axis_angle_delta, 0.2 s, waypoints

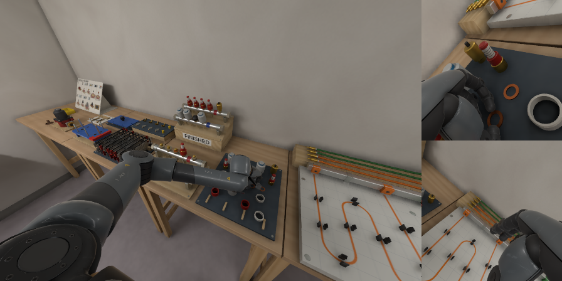R 401 -365 403, -1 0 -100, 100 0 -1, 96, tips 17 -13 122, 29 106 123, 6 107 125, -18 107 121. L 606 9 -1, 0 0 -100, -89 45 0, 10, tips 17 -26 108, 25 -62 109, 6 -44 75, -13 -40 67. Base. Head 22 36. Camera 131 33 578, 75 30 -58, 37 -93 0

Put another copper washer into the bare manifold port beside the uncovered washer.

right position: 0.0 0.0 0.0
left position: 0.0 0.0 -0.1; gripper: 0.7; thumb: 0.0 -0.1 -0.1; index: 0.0 0.2 -0.1; middle: 0.0 0.0 0.0; ring: 0.0 0.0 -0.1
base: 0.0 0.0 0.0
